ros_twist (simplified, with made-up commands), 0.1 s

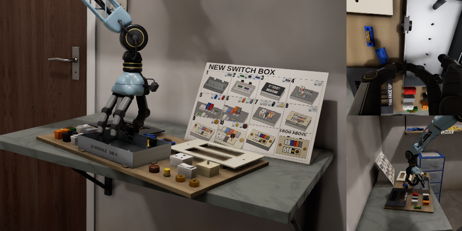R 695 -258 68, -5 -3 -100, -97 22 4, 12, tips 0 -19 175, 30 94 176, 0 16 176, -30 95 176. Camera -355 -970 374, 86 46 -20, 48 -88 4

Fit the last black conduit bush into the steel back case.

twist: {linear: {x: -0.004, y: -0.001, z: -0.026}, angular: {x: 0.00, y: 0.00, z: 0.00}}
gripper: {position: 0.000}
thumb: {thumb_x: 0.000, thumb_y: 0.000, thumb_z: 0.000}
index: {index_x: 0.000, index_y: 0.000, index_z: 0.000}
middle: {middle_x: 0.000, middle_y: 0.000, middle_z: 0.000}
ring: {ring_x: 0.000, ring_y: 0.000, ring_z: 0.000}
